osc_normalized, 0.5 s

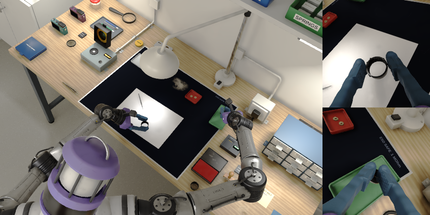R 586 -633 839, 76 6 -64, 8 -100 0, 3. L 534 -240 844, 0 -83 -56, -100 0 0, 34. Camera -236 -170 2169, 54 -10 -84, -10 -99 6

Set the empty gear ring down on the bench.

[-0.144, 0.049, -0.063, 0.000, 0.000, 0.000, 1.00, -0.003, 0.000, -0.100, 0.000, 0.000, 0.000, 0.52]
